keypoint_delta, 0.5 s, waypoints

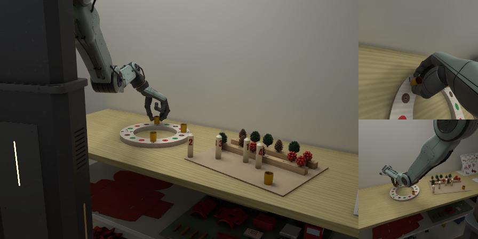R -108 450 1681, 0 100 0, 95 0 30, 25, tips 18 34 148, 31 78 151, 7 78 150, -13 50 68. Base. Camera 506, 0 26 96, 100 -1 0

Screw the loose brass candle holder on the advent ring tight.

R502500498508500472489501530t501496500i500504500m501504500r500498511 B500500500
